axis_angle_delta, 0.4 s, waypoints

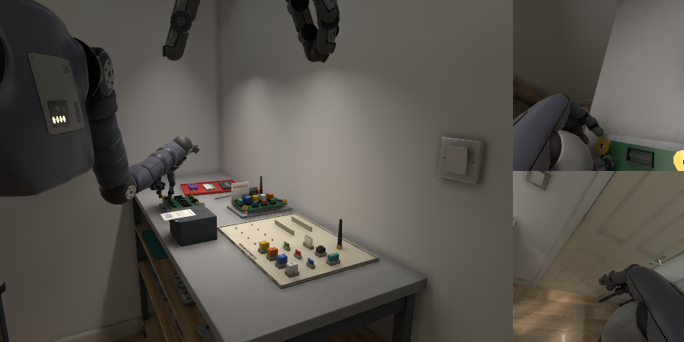R 401 -269 453, 0 0 -100, 100 0 0, 96, tips 15 -12 123, 21 106 124, 4 106 125, -13 107 122, -28 104 102. L 125 709 45, 0 0 -100, 87 -50 0, 15, tips 15 -25 124, 16 -69 126, 6 -43 74, -9 -40 66, -21 -39 59. Base. Camera 390 -574 414, 6 97 -21, 100 -6 0

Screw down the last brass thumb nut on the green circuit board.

right position: -0.1 0.0 0.0
left position: 0.0 0.0 -0.2; rotation: -0.11 0.07 0.99 1.2; gripper: 1.0; thumb: 0.0 -0.5 0.0; index: 0.0 0.7 -0.1; middle: 0.0 0.0 -0.1; ring: 0.0 0.0 0.0; little: 0.0 0.0 0.0
base: 0.0 0.0 0.0
